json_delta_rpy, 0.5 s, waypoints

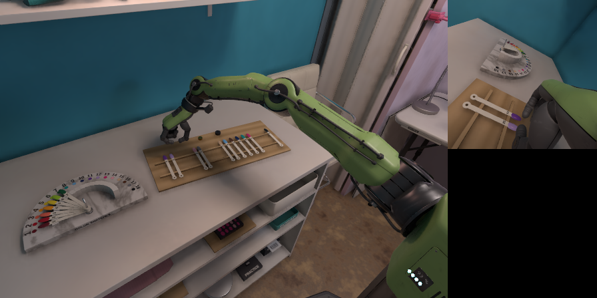R 476 -670 74, 1 5 -100, 100 3 1, 6, tips 18 32 106, 18 62 108, 7 43 74, -10 40 66. Base. Camera 560 68 659, -26 -72 -64, -95 30 4

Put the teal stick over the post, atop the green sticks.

{"arm": {"position": {"x": -0.3, "y": 0.0, "z": 0.2}, "thumb": {"thumb_x": 0.1, "thumb_y": 0.0, "thumb_z": 0.0}, "index": {"index_x": -0.1, "index_y": -0.1, "index_z": -0.1}, "middle": {"middle_x": 0.0, "middle_y": 0.2, "middle_z": -0.4}, "ring": {"ring_x": 0.0, "ring_y": 0.0, "ring_z": 0.1}}, "base": {"forward": -148.1, "left": 0.1, "turn_left": -0.1}}
